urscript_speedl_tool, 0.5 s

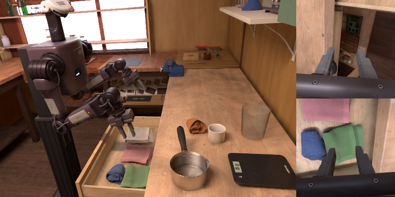R -134 581 872, 27 96 -2, 96 -27 -10, 35. L -89 544 1358, 57 82 -8, -81 58 11, 40. Base. Camera 1514, -3 42 91, 100 7 0

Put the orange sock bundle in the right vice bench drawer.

speedl(in_tool([0.073, 0.147, -0.042, -0.20, 0.01, -0.07]), a=5) # right
rq_move(120) # right
speedl(in_tool([-0.001, 0.000, 0.000, 0.00, 0.00, 0.00]), a=5) # left
rq_move(162) # left
set_base([0.000, 0.000, 0.000])
